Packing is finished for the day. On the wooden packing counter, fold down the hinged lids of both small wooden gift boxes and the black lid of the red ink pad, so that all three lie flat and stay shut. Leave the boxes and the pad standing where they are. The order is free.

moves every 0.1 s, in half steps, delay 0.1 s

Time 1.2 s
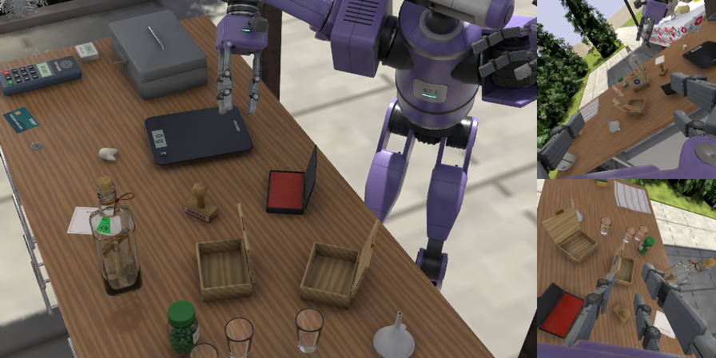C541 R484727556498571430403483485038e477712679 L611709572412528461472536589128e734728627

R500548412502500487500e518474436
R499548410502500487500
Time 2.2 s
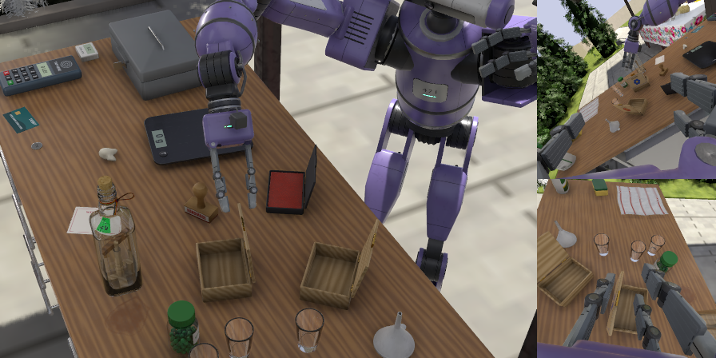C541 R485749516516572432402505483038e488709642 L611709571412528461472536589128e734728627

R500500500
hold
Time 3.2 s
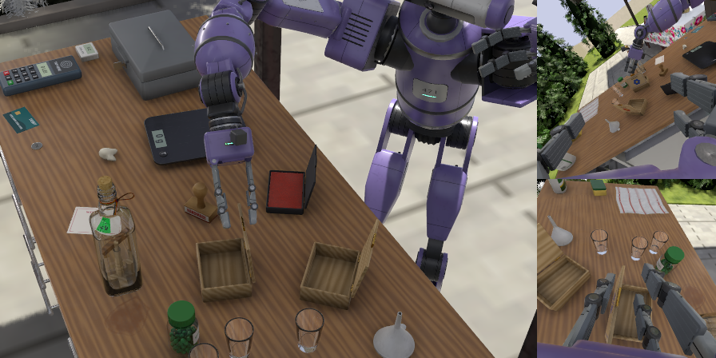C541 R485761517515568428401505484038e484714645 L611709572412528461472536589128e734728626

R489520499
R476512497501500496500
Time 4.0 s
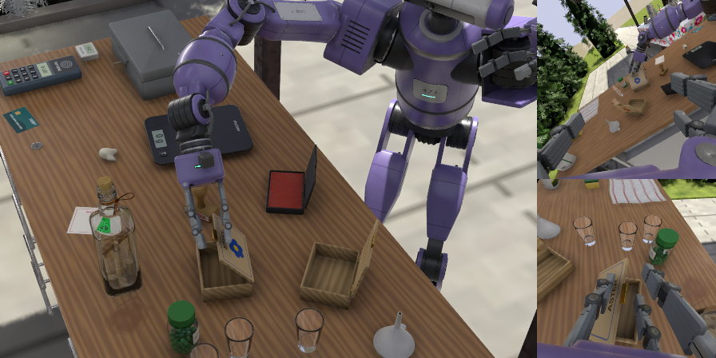C541 R471773514522567429402514483039e483724638 L611709572412528461472536589128e734728626

R478528496
R482522497
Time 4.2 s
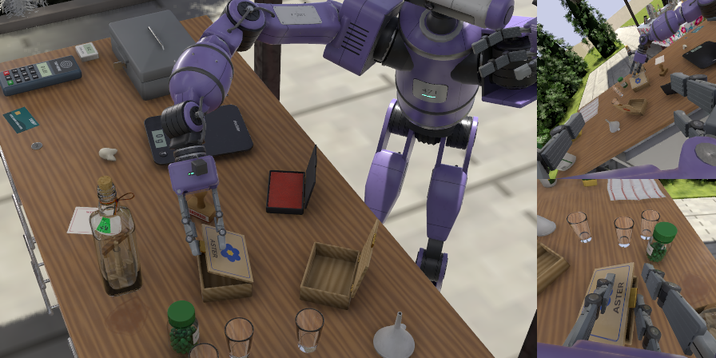C541 R469776514522567429402514483038e483726637 L611709571412528461472536589128e734728626

R487520498
R487516498
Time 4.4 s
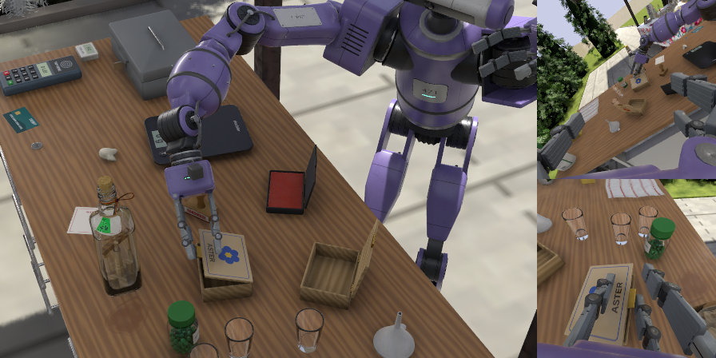C541 R467778514522567429402514483038e483728636 L611709572412528461472536589128e734728626

R487512498
R484506497
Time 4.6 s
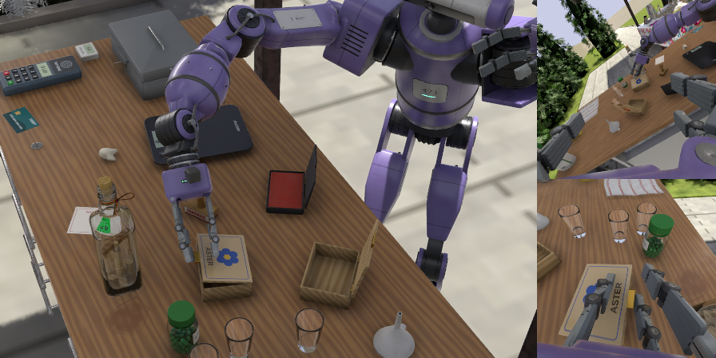C541 R466779513521567429402514483038e483729635 L611709571412528461472536589128e734728626

R480504498502500499500
R483502499
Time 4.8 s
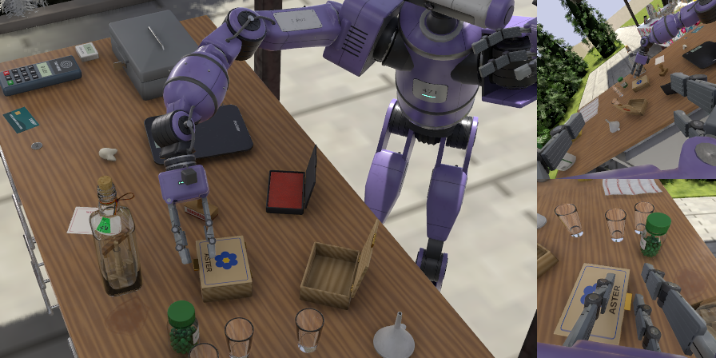C541 R463780513522567429402514483039e484730634 L611709572412528461472536589128e734728626

R493500498
hold
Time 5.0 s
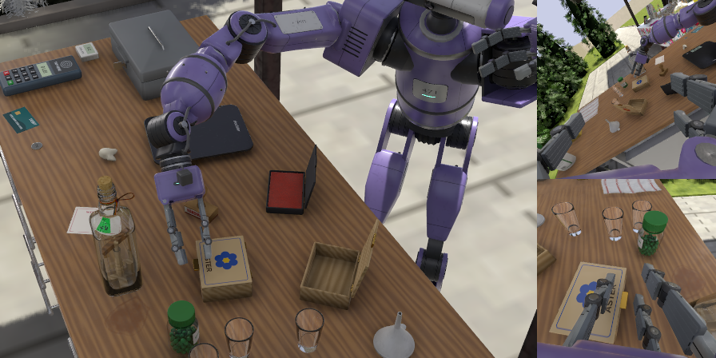C541 R462780513522568430402514483039e484730633 L611709571412528461472536589128e734728626

hold
R500496500500500500494
R501484504501502502500
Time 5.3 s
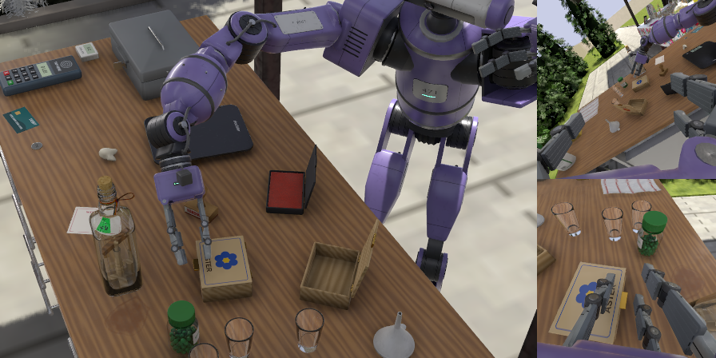C541 R462780513522568430402514483038e484730633 L611709572412528461472536589128e734728626

R505472509501502504500
R515454522504504507500
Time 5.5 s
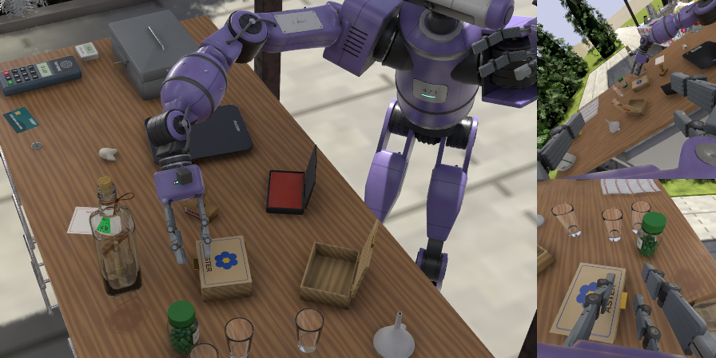C541 R463778513521568430402513484033e484728635 L611709571412528461472536589128e734728626

R530446537507504508500
R545446551507506510500e487444571
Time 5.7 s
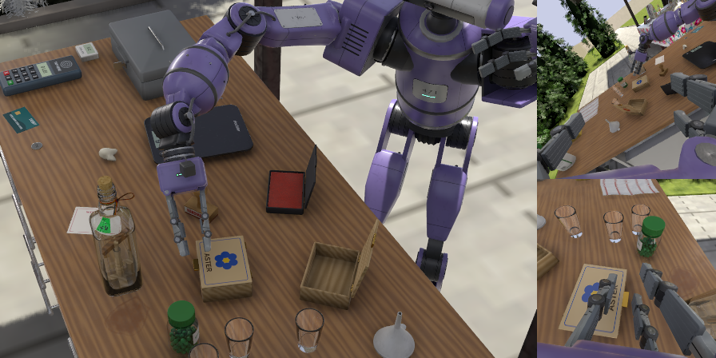C541 R465772516517570431402511486033e483721640 L611709571412528461472536589128e734728626

R557454562507506510500e488446575
R564462564507506510500e494450569
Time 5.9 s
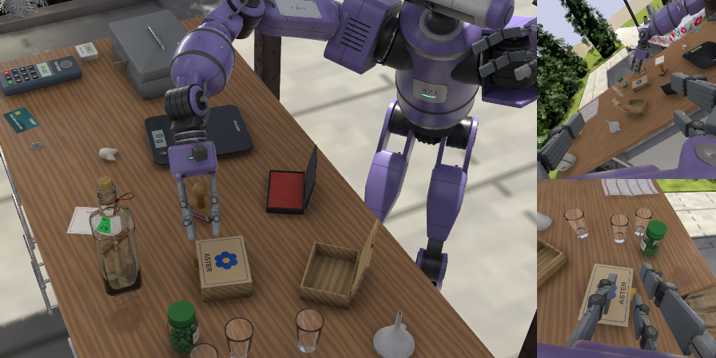C541 R471766522512572432401507489032e481715649 L611709571412528461472536589128e734728626

R568472565510506512500e496462562
R570478564510506512500
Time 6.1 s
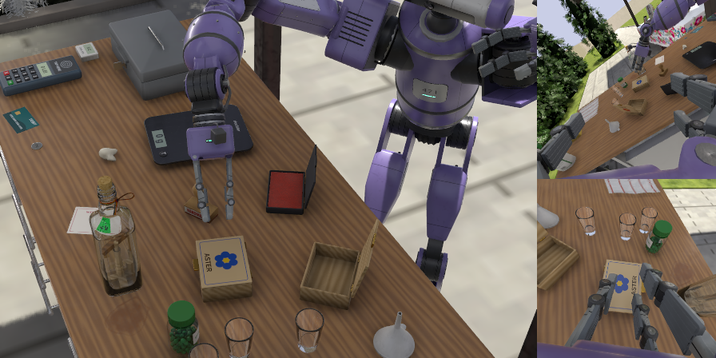C541 R478763530508574434400503492032e481711656 L611709572412528461472536589128e734728627

R571482566509506510500
R571486568509506510500
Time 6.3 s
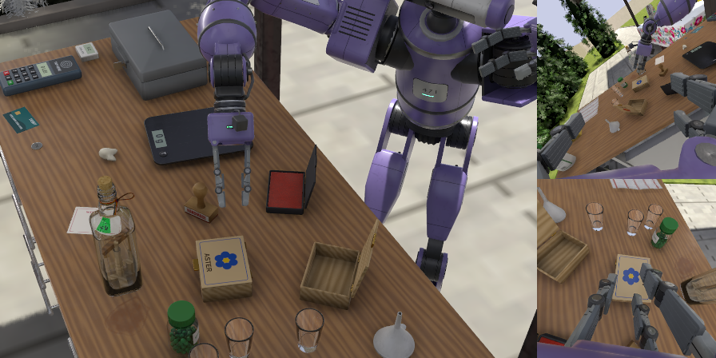C541 R486760537502576436400498494033e480708663 L611709571412528461472536589128e734728627

R571490568510506512500
R571494566512506511500
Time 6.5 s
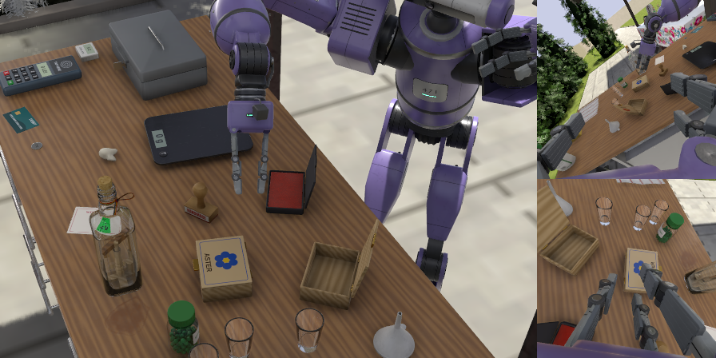C541 R494758545497578438400494497032e480706667 L611709572412528461472536589128e734728627

R573496565512506511500
R573500565510506512500e504490513
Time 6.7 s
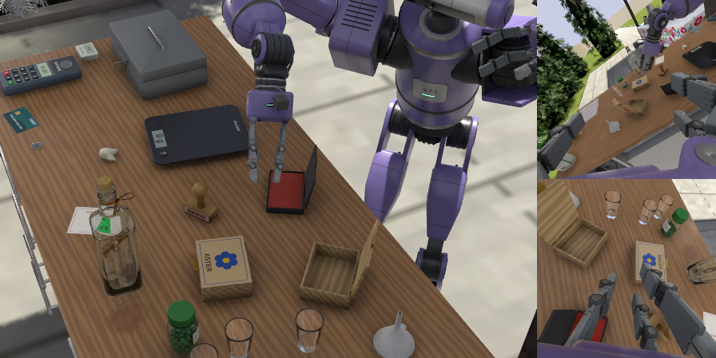C541 R502758552492580440401490499033e481705670 L611709572412528461472536589128e734728627

R573502565509506510500
R571506568511508509500
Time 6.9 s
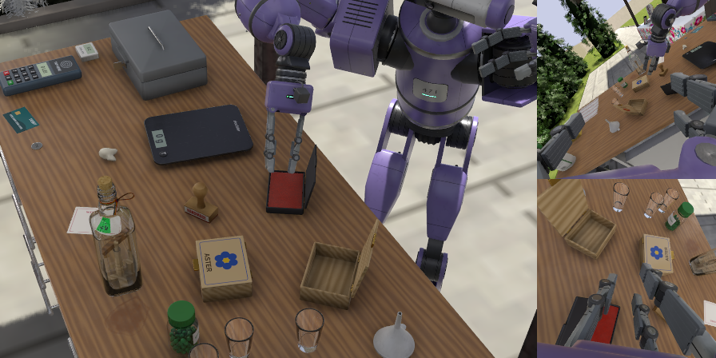C541 R510758559487581443401485501033e481704671 L611709571412528461472536589128e734728627

R571510566510506512500
R567514561510506512500
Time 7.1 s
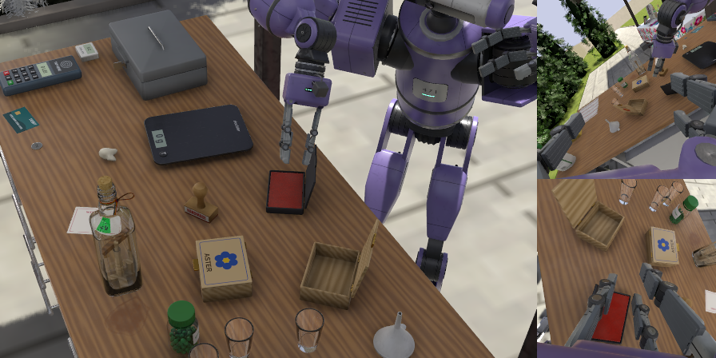C541 R518758567482582446402481504032e484701671 L611709572412528461472536589128e734728627

R558516553509506510500
R542516541508504506500
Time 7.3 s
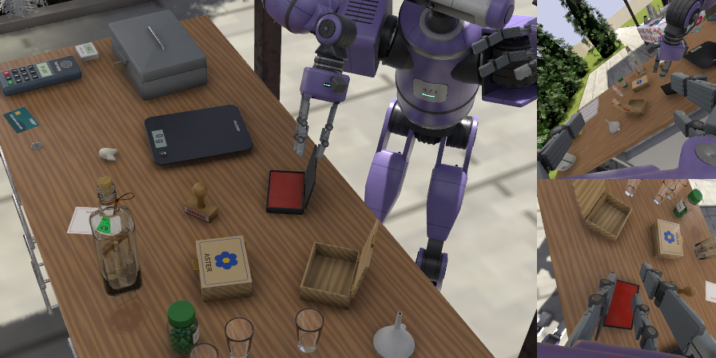C541 R525760573478582448403477505032e487697670 L611709572412528461472536589128e734728627

R527514527507502502500
R514508512504502501500
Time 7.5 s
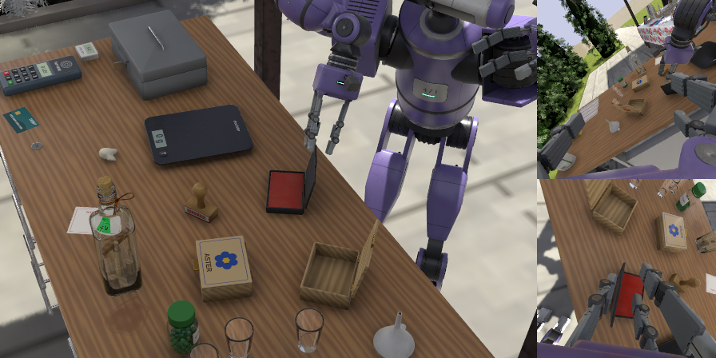C541 R529761577475583450403475506032e488695669 L611709572412528461472536589128e734728627

hold
hold
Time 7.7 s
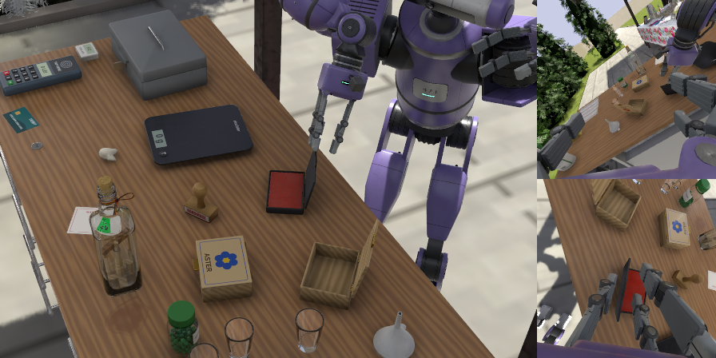C541 R530762578474584451404474507032e489694669 L611709572412528461472536589128e734728627

hold
R496512499
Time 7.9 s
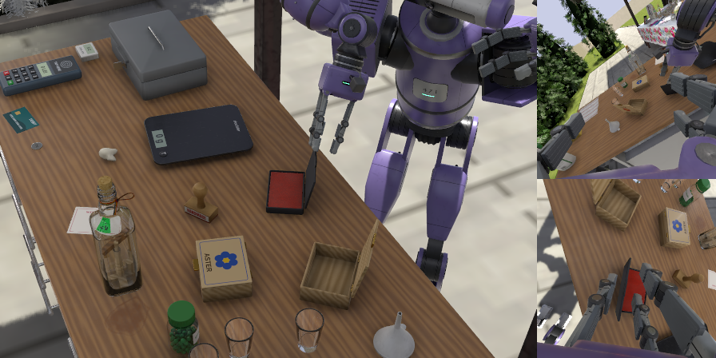C541 R530762578475584452404474506032e489694669 L611709571412528461472536589128e734728627

R492526500
R487538500499500498500
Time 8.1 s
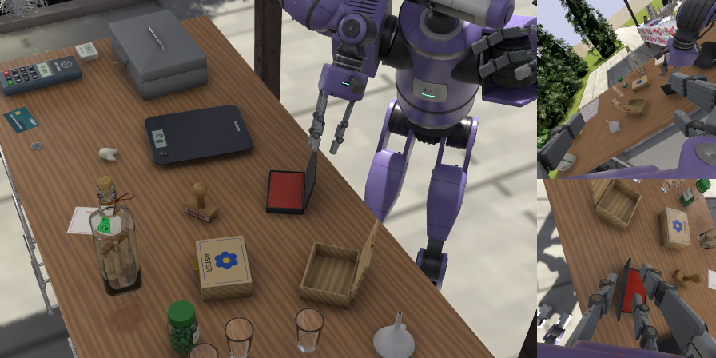C541 R530764578475584452404474506033e488695668 L611709572412528461472536589128e734728627

R485546500
R486548502e486520494
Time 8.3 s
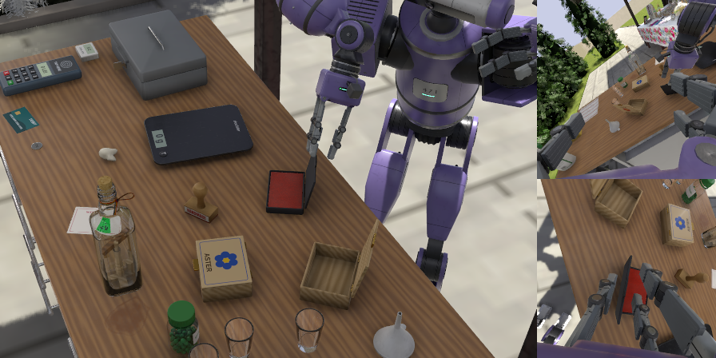C541 R528768578475584452403475507032e487697668 L611709571412528461472536589128e734728627

R490542501
R492532500
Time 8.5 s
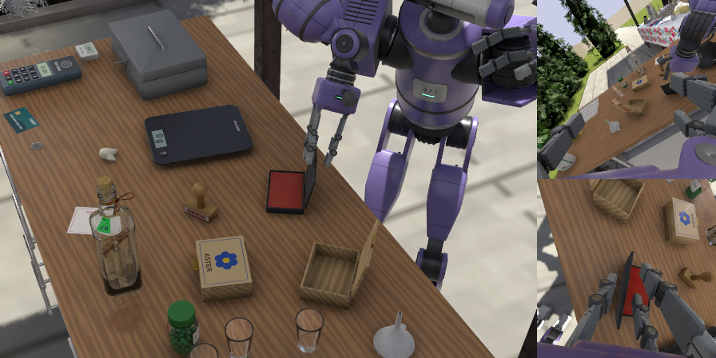C541 R527774578475584452403475507032e486699667 L611709572412528461472536589128e734728627

R494522500
R498512501
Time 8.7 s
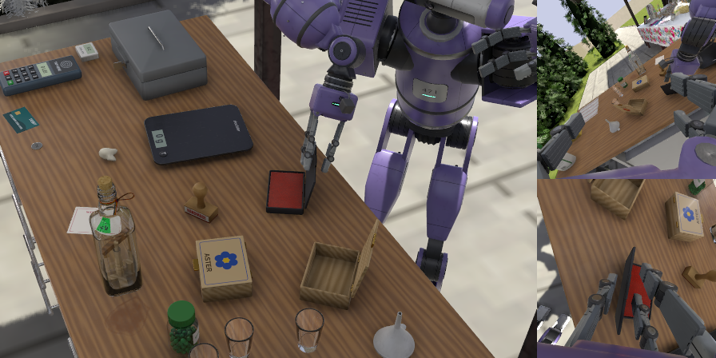C541 R526777578475584451403475506032e485699666 L611709571412528461472536589128e734728627

hold
hold
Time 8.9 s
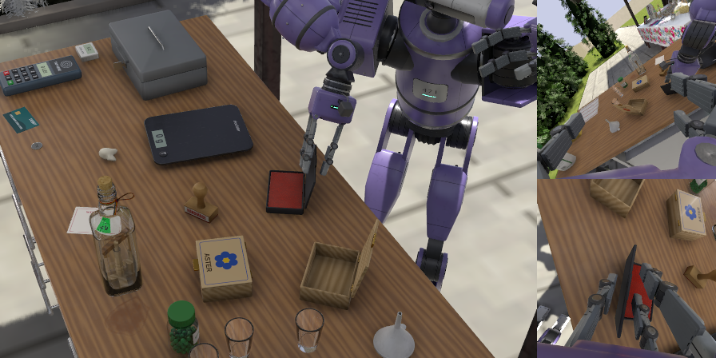C541 R526778578475584451403475506032e485699666 L611709572412528461472536589128e734728627

hold
R500500500500500500468
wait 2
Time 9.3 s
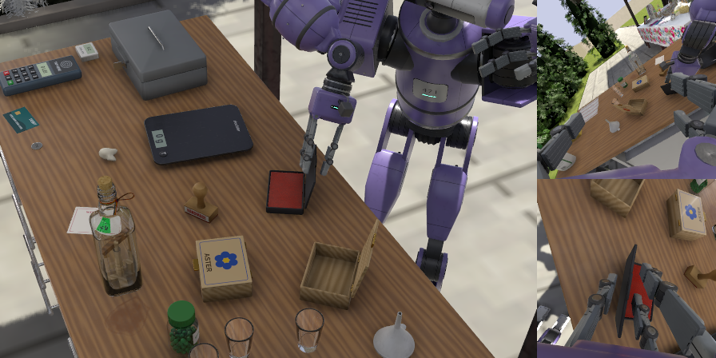C541 R526778578475584451403475506033e485699666 L611709571412528461472536589128e734728627

hold
hold
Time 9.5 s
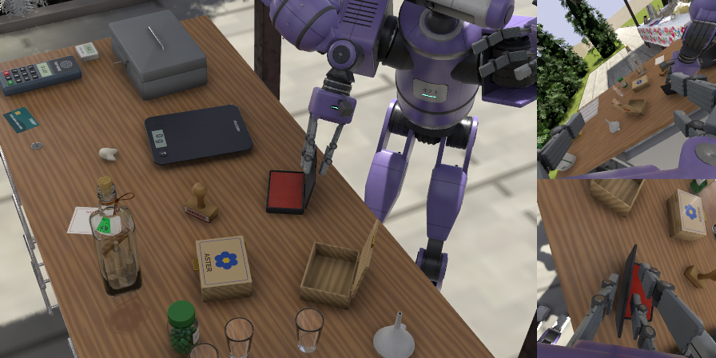C541 R526778578475584451403475506012e485699666 L611709572412528461472536589128e734728627

hold
hold
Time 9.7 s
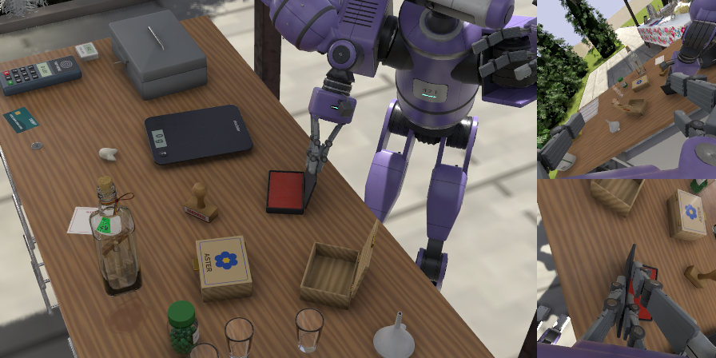C541 R526778578475584451403475506004e485699666 L611709571412528461472536589128e734728627

hold
R496498499501500496500
R490496501500500485500
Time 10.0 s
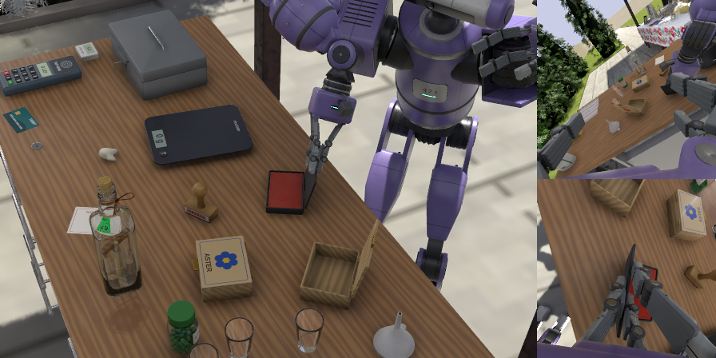C541 R526778578476584451403476506004e485700667 L611709571412528461472536589128e734728627

R484496501497500476500
R480496502497500470500
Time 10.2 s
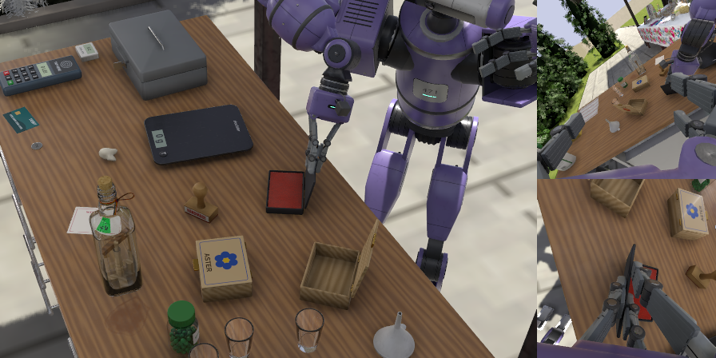C541 R524777578482585451402483507004e481705672 L611709571412528461472536589128e734728627

R477496501498500467500
R479498500498500467500
